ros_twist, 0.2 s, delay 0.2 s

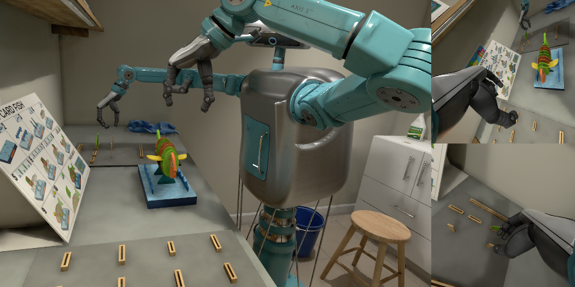R 631 -382 117, -22 15 -96, 96 -17 -25, 22, tips 15 29 124, 24 66 126, 6 65 125. L 451 266 316, 0 -1 -100, -77 64 0, 44, tips 15 -6 121, 15 -87 122, 6 -44 74. Base. Camera 567 816 399, -31 -91 -28, -95 30 9

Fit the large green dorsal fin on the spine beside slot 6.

right_twist: {linear: {x: 0.094, y: -0.030, z: -0.029}, angular: {x: -0.25, y: -0.51, z: 0.30}}
right_gripper: {position: 0.022}
right_thumb: {thumb_x: 0.000, thumb_y: 0.000, thumb_z: 0.000}
right_index: {index_x: 0.000, index_y: 0.000, index_z: 0.000}
right_middle: {middle_x: 0.000, middle_y: 0.000, middle_z: 0.000}
left_twist: {linear: {x: 0.000, y: 0.000, z: 0.000}, angular: {x: 0.00, y: 0.00, z: 0.00}}
left_gripper: {position: 0.044}
left_thumb: {thumb_x: 0.000, thumb_y: 0.000, thumb_z: 0.000}
left_index: {index_x: 0.000, index_y: 0.000, index_z: 0.000}
left_middle: {middle_x: 0.000, middle_y: 0.000, middle_z: 0.000}
cmd_vel: {linear: {x: 0.000, y: 0.000}, angular: {z: 0.00}}
